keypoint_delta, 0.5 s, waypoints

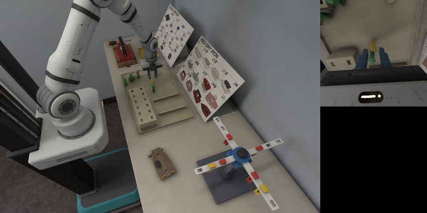R -72 710 800, -1 100 -1, 96 1 27, 28. Base. Camera 811, -3 78 62, 100 4 0

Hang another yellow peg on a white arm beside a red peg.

R500528501501500498501500498 B500500500
